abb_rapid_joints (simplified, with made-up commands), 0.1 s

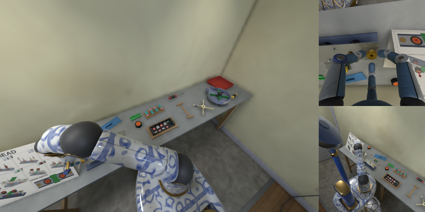R joints -56 50 -5 78 1 52 -3, 410 432 108, 5 -4 -100, 58 81 -1, 33, tips 0 -25 146, 21 12 146, -21 12 146. Torso joints 580. Base. Camera 10 113 804, 59 -32 -74, -48 -88 0
MoveAbsJ [-55.9,49.8,-5.3,78.5,0.7,52.1,-2.5], v10, fine, tool0;
g_MoveTo 33.2;
Set_thumb [0.0,-24.8,146.2];
Set_index [21.4,12.0,146.2];
Set_middle [-21.3,12.2,146.2];
Set_torso [580.1];
Set_base [0.0,0.0,0.0];

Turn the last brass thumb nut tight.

MoveAbsJ [-52.7,50.1,-0.3,78.0,-4.2,52.6,-26.4], v200, fine, tool0;
g_MoveTo 33.0;
Set_thumb [0.0,-24.4,146.2];
Set_index [21.4,12.2,146.2];
Set_middle [-21.4,12.3,146.2];
Set_torso [581.6];
